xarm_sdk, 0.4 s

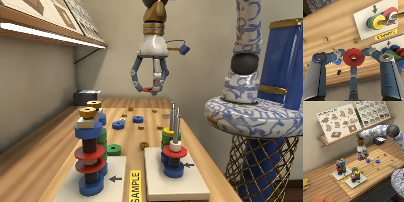R 525 104 205, 0 -1 -100, 92 40 0, 51, tips 0 -33 147, 29 17 146, -30 17 146. Base. Camera 713 600 300, -35 -91 -25, -94 35 4
arm.set_servo_cartesian([525.0, 104.3, 205.4, -179.9, 0.5, 113.4])
arm.set_gripper_position(305)
arm.move_thumb(0.0, -32.6, 146.6)
arm.move_index(29.2, 16.5, 146.3)
arm.move_middle(-29.6, 17.3, 146.3)
base.move(0.0, 0.0, 0.0)

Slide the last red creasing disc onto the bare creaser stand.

arm.set_servo_cartesian([522.8, 205.7, 228.4, -180.3, 0.4, 107.2])
arm.set_gripper_position(217)
arm.move_thumb(0.0, -24.2, 144.3)
arm.move_index(18.1, 10.5, 142.8)
arm.move_middle(-18.6, 10.7, 143.0)
base.move(0.0, 0.2, 0.0)
